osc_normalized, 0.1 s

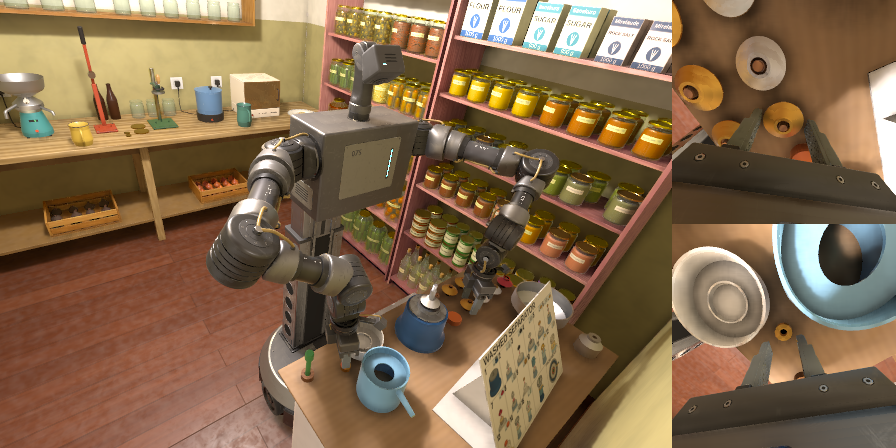R 425 -267 914, 4 9 -99, 90 -43 0, 35. L 473 218 893, 0 0 -100, 84 -54 0, 60. Base. Camera 817 -680 1685, -64 54 -55, 59 80 11

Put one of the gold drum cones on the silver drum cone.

[0.000, 0.000, 0.000, 0.000, 0.000, 0.000, 0.36, 0.000, 0.000, 0.000, 0.000, 0.000, 0.000, -0.04, 0.000, 0.000, 0.000]
